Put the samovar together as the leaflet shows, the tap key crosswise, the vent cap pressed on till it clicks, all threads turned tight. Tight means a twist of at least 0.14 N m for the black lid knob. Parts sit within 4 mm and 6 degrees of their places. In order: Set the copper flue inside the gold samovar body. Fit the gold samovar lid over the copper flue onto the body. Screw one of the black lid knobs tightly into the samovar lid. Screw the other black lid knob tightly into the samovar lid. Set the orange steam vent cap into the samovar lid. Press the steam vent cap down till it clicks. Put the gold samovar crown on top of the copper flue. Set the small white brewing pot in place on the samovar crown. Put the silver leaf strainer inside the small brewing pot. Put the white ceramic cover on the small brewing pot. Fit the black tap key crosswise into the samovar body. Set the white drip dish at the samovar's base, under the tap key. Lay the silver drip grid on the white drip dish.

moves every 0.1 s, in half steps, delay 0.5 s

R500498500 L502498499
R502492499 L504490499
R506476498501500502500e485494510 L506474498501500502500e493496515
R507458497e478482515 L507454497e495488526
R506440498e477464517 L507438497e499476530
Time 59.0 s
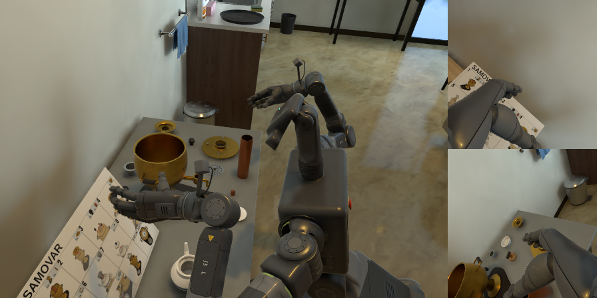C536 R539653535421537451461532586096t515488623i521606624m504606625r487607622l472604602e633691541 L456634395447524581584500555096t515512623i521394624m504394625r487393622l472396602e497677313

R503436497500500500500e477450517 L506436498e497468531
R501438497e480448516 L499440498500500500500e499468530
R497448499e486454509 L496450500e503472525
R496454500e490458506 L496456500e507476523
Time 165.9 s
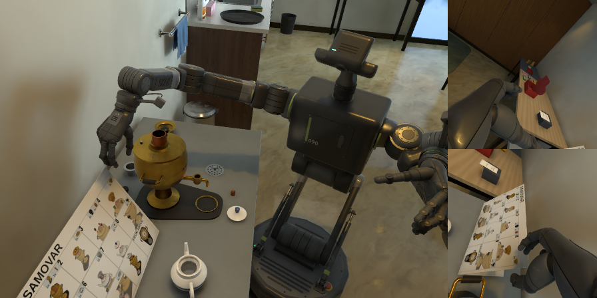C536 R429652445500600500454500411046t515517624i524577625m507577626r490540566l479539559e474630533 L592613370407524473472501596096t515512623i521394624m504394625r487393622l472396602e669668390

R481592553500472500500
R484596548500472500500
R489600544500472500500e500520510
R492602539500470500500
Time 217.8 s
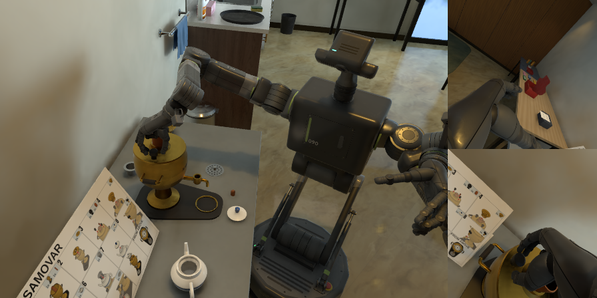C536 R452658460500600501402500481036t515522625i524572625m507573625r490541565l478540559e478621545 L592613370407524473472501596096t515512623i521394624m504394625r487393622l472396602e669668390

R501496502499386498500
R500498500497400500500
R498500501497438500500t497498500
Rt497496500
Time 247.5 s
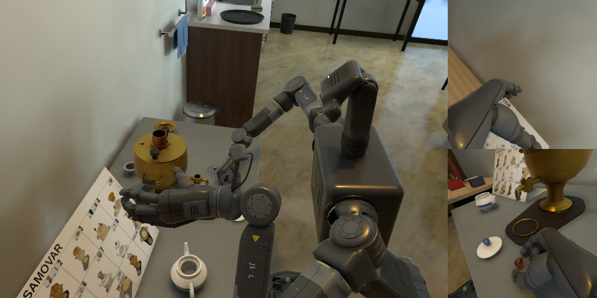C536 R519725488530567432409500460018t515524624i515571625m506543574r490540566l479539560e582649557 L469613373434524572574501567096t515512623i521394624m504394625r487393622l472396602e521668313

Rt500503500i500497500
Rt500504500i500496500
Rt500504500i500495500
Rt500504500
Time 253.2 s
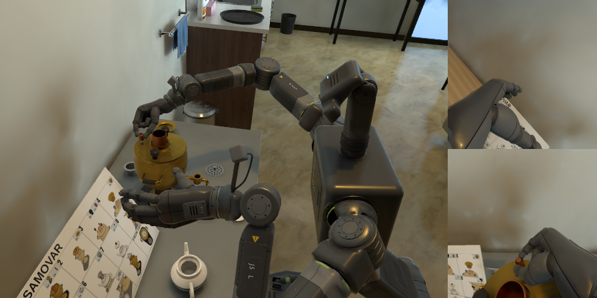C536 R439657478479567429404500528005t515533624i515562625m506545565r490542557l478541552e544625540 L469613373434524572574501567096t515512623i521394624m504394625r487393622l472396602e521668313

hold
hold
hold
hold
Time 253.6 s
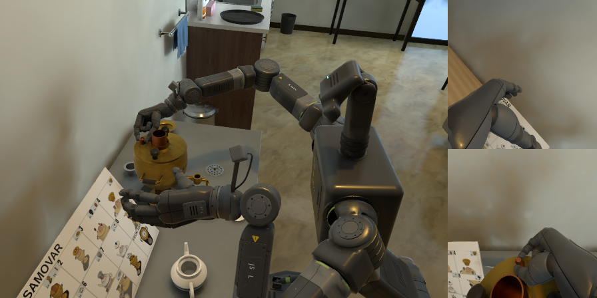C536 R439661478479567429404500528005t515533624i515562625m506545565r490542557l478541552e543626541 L469613373434524572574501567096t515512623i521394624m504394625r487393622l472396602e521668313

hold
R504498501
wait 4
Rt502505499i501494499
Rt500502500i500498500
Rt500499500i500501500
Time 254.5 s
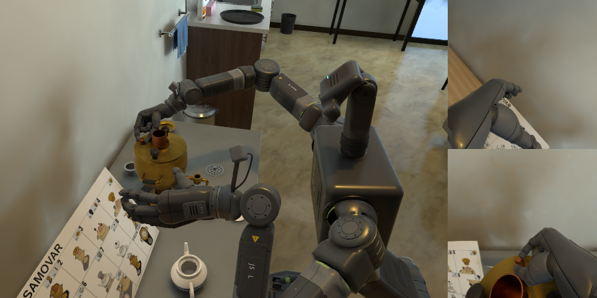C536 R439661478479567429404500528005t515533624i515562625m506545565r490542557l478541552e544626541 L469613373434524572574501567096t515512623i521394624m504394625r487393622l472396602e521668313

Rt500499500
Rt500498500i500502500
R502496500t500497500i500502500
Rt500494500i500506500m500500502r500500501l500499501
Rt500493500i500505500m500499505r500500502l501498503
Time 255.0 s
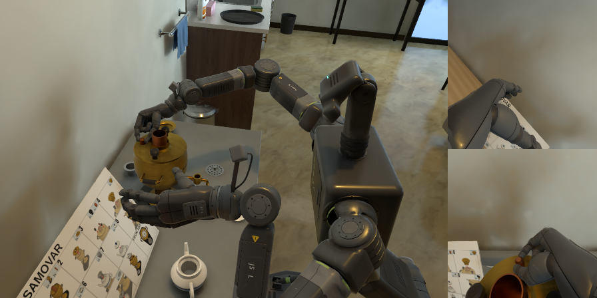C536 R439661478479567429404500528007t516532624i515564626m506545564r490542557l478541552e544626541 L469613373434524572574501567096t515512623i521394624m504394625r487393622l472396602e521668313

Rm500500504r501497504l500499503
Rm500501504r500499506
R504498499t500496500m500501503l501498503
Rm500500502l501499503
R504496499t500495500m500500502r500500502l501499503
R504488499t499495501m500500502e500492498
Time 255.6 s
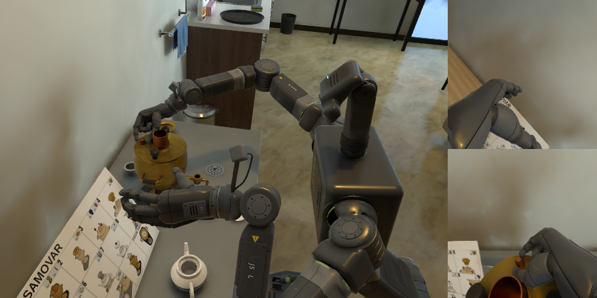C536 R439661478479567429404500528014t515527624i515569626m506544568r490542559l478540554e544626541 L469613373434524572574501567096t515512623i521394624m504394625r487393622l472396602e521668313

R504478499t499494501l500500502e499486496
R504460497t500494501r500500501
R504450497m500499501
R504458497
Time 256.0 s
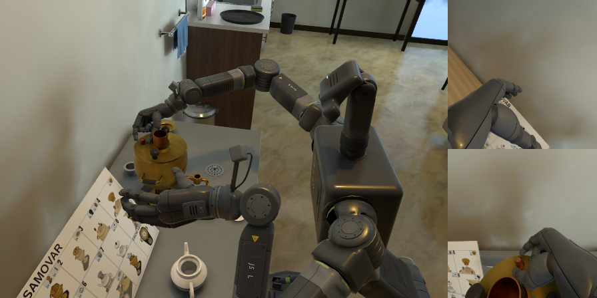C536 R439661478479567429404500528015t515527624i515570626m507545571r490541564l479539558e544626541 L469613373434524572574501567096t515512623i521394624m504394625r487393622l472396602e521668313

Rm500499501
Rt501500500
Rt500502500
Rt500503500
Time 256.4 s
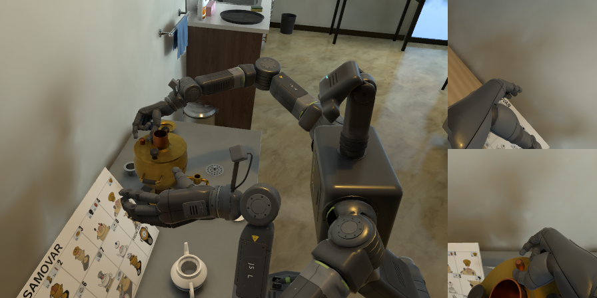C536 R439657479479567429404500528018t514525624i515570626m507545573r490540566l479539560e544624540 L469613373434524572574501567096t515512623i521394624m504394625r487393622l472396602e521668313

Rt504504500i500502500m500500502
Rt528516497i500519500m499500514r500499504l500500501
Rt548535485i502546491m497529546r499509534l500500514
Rt547553468i507562478m496581544r494551554l492523540
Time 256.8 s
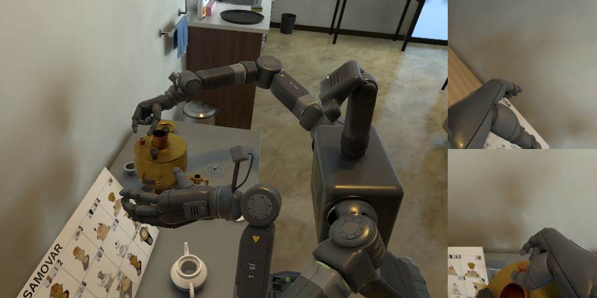C536 R439653478479567429404500528020t515522625i515570626m507544574r490541566l478539560e544623540 L469613373434524572574501567096t515512623i521394624m504394625r487393622l472396602e521668313

Rt521561457i508551474m499602516r493594533l482565537
Rt496550461i509526483m501579487r494595498l481578514
Rt487528479i506509492r497559477l486558490
Rt490508496i502499502m501508494r500517489l497522488
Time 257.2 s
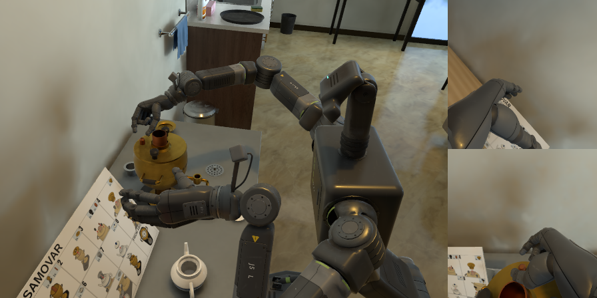C536 R439653478479567429404500528016t531531624i515580626m506543583r490540569l478539561e544623540 L469613373434524572574501567096t515512623i521394624m504394625r487393622l472396602e521668313

Rt497493506i495480516m499479513r500496503
Rt494479512i490446527m499431515r502451521l502484509
Rt484465511i492421521m501403482r505410500l511442507
Rt471456502i496433508m503422455r507411462l517425478
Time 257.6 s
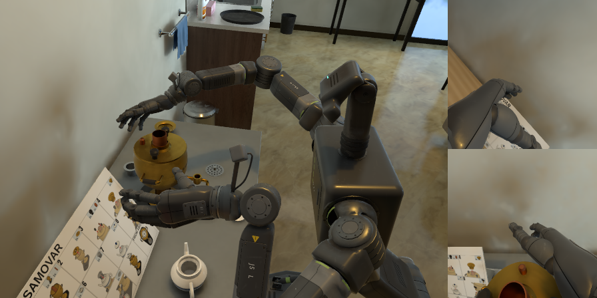C536 R439653478479567429404500528029t565597578i525638602m504644611r483634608l461606599e544623540 L469613373434524572574501567096t515512623i521394624m504394625r487393622l472396602e521668313

Rt470461494i500461498m503463454r506446451l514443462
Rt479476493r503485466l509478461
Ri500496499m500499492
Rt496498497i501496499r500500494l501500494
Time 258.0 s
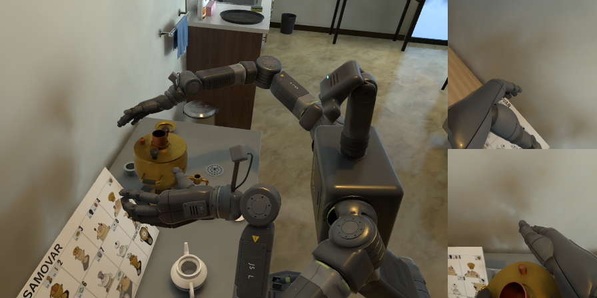C536 R439653478479567429404500528000t555589586i518606624m503602626r484614618l461607598e544623540 L469613373434524572574501567096t515512623i521394624m504394625r487393622l472396602e521668313

R504498497506506499500t498498499i501496499r500500495l501500498
R503498495518514496500t499498499
R505496493527522494500
R505496495532526496500
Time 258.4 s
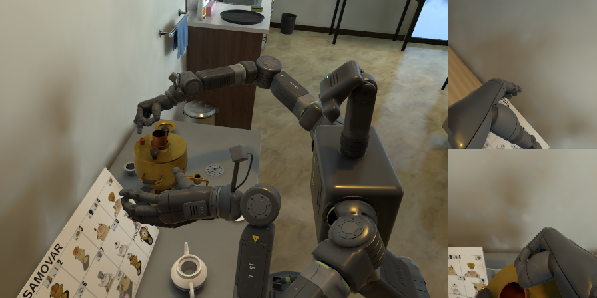C536 R439653478479567429404500528000t524546583i516552626m506543577r490540572l477538563e544623540 L469613373434524572574501567096t515512623i521394624m504394625r487393622l472396602e521668313

R505496493532528496500e488438460
R503496495532528496500
R501496494529528494500
R503498493529528494500
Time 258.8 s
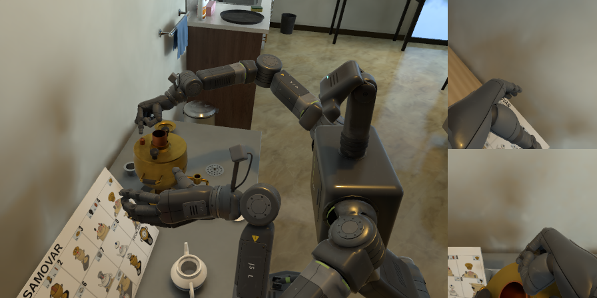C536 R439653478477572434406500533000t521544581i517548625m506544574r490540566l478538560e544617538 L469613373434524572574501567096t515512623i521394624m504394625r487393622l472396602e521668313

R503498493531528494500
R503496493531528494500
R503498493531528494500
R503498495532526496500
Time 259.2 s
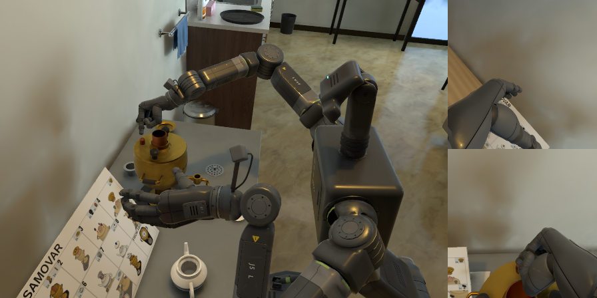C536 R440653478469584455413494549000t521544580i518548625m506544574r490540566l478538559e541607530 L469613373434524572574501567096t515512623i521394624m504394625r487393622l472396602e521668313

R501500496532526496500e464488436
R501500496531528494500
R501502494531528494500
R501500494531528494500
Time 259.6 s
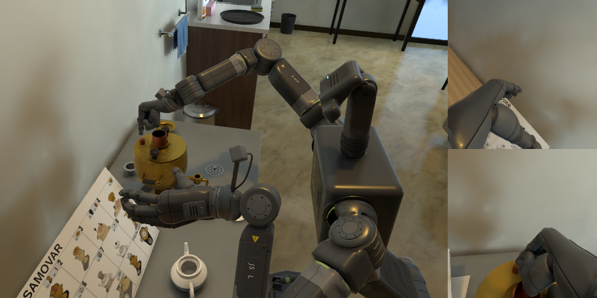C536 R439653477467592479423486562000t521544580i518548625m506544574r490540566l478538559e536600519 L469613373434524572574501567096t515512623i521394624m504394625r487393622l472396602e521668313

R501504494524522497500
R502512498514512497500
R502520502
R503520505e491518506
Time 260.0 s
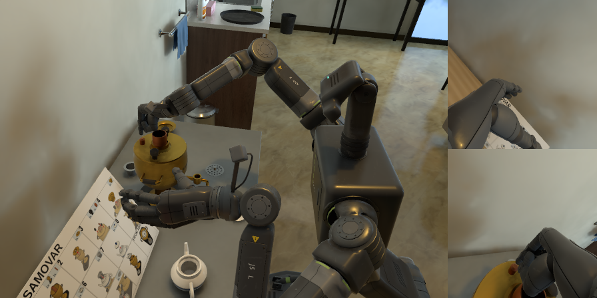C536 R439654477469595504434476571000t521544580i518548625m506544574r490540566l478538559e530598507 L469613373434524572574501567096t515512623i521394624m504394625r487393622l472396602e521668313

R502518502e489522508
R502518502e490524512
R502522502e489522508
R502528502
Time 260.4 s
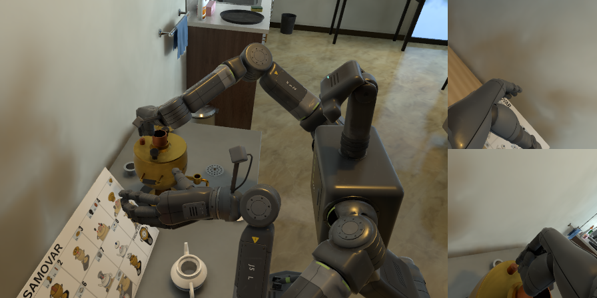C536 R439656477472594520442467574000t521544580i518548625m506544574r490540566l478538559e526599499 L469613373434524572574500567096t515512623i521394624m504394625r487393622l472396602e521668313

R502532502
R502536502i500498499
R502540502
R501542504i500497499
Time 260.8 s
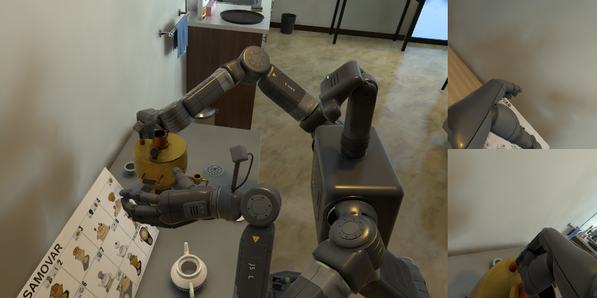C536 R439658477472594521442466574000t521544580i517549625m506544574r490540566l478538559e524602500 L469613373434524572574501567096t515512623i521394624m504394625r487393622l472396602e521668313

R501544504
Ri500495499
hold
Ri500495498
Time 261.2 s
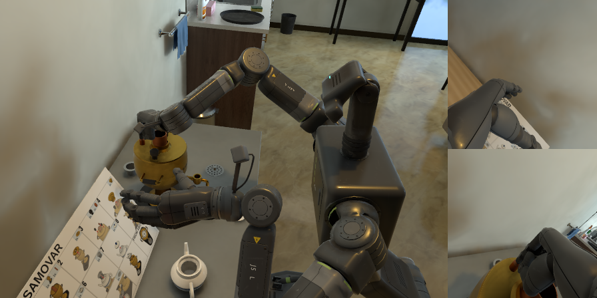C536 R439658477470593521443465574000t521544580i517550625m506544574r490540566l478538559e524603501 L470613373434524572574501567096t515512623i521394624m504394625r487393622l472396602e521668313

Ri500496499
R502540502i500497499
R502528502i500497499
R501512504
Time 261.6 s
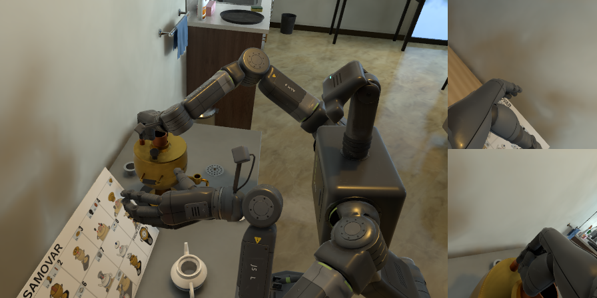C536 R439658477469593521443464574000t521544580i517550625m506544574r490540566l478538559e524603501 L470613373434523572574501567096t515512623i521394624m504394625r487393622l472396602e521668313

R501494504i501494498
R501478504497498496500
R503472504488490500500
R505474505478480504500i500499500e529490553
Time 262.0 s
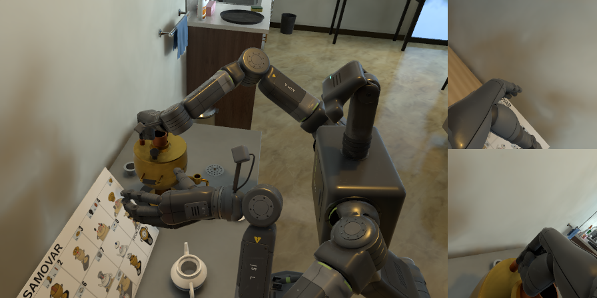C536 R439658477470593521443465574000t521544580i517550625m506544574r490540566l478538559e524603501 L470613373434523572574501567096t515512623i521394624m504394625r487393622l472396602e521668314

R508482509471474506500i500502501e535498570
R504488509469472506500e533508571
R502490510468474504500
R502490508468472504500i499502500
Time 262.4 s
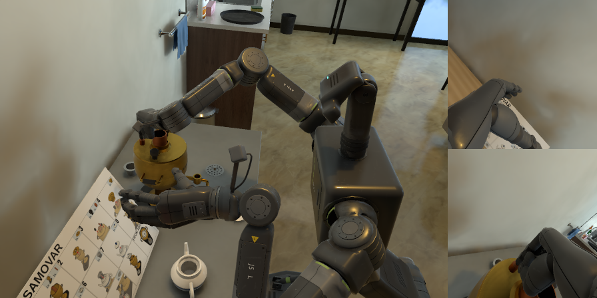C536 R439656477472594520441467574000t521544580i518545624m506544574r490540566l478538559e525602503 L469613373434524572574500567096t515512623i521394624m504394625r487393622l472396602e521668314

R502492508469472506500
R502492508469472506500
R501490506469474506500i500498500
R502490508469474506500
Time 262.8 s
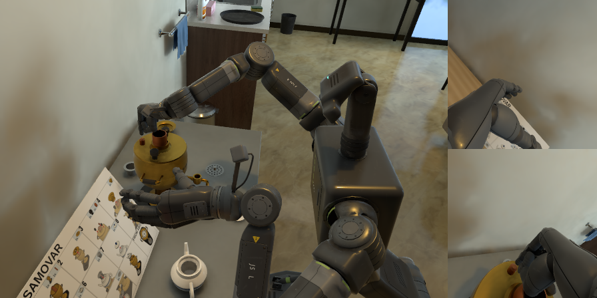C536 R439653477467595497431478569000t521544580i518547624m506544574r490540566l478538559e532602516 L469613373434524572574501567096t515512623i521394624m504394625r487393622l472396602e521668313

R501492506469472506500
R499492506469472506500i500501500e522534538
R499492506468472504500
R500492508468474504500
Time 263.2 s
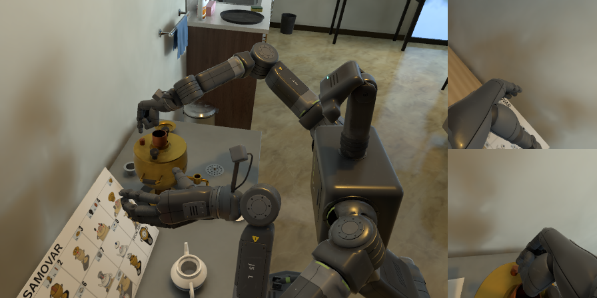C536 R439652478467590473420488559000t521544580i517548624m506544574r490540566l478538559e538608528 L469613373434524572574501567096t515512623i521394624m504394625r487393622l472396602e521668313

R501492506469474506500
R499492506471474506500
R499494504481482506500
hold
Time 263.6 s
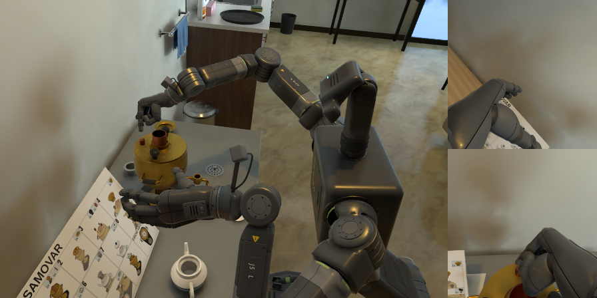C536 R439650478471581450411496545000t521544580i517546624m506544574r490540566l478538559e542615535 L469613373434524572574501567096t515512623i521394624m504394625r487393622l472396602e521668313

hold
hold
hold
hold
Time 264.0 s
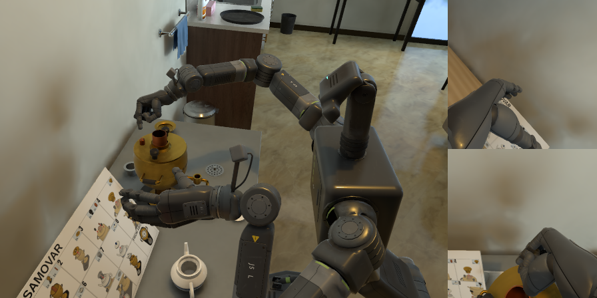C536 R439648478479569431404500530000t521544580i517548624m506544574r490540566l478538559e543624540 L469613373434524572574501567096t515512623i521394624m504394625r487393622l472396602e521668313

Ri500498500
Rt500501508i499507502
Rt498492529i497526505
Rt496468542i498546502
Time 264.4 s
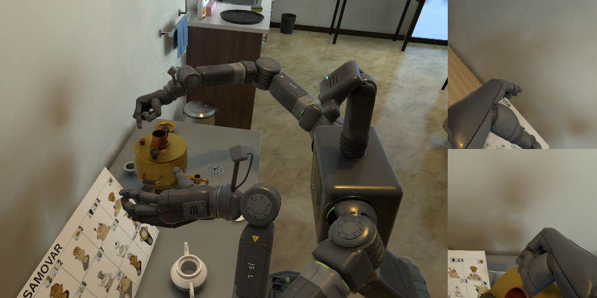C536 R439648478479567429404499528000t521544580i517548624m506544574r490540566l478538559e543624540 L469613373434524572574501567096t515512623i521394624m504394625r487393622l472396602e521668313

Rt495449534i499549497l500501500
Rt496454516i500534495l501501500
Rt498471501
Rt499488498
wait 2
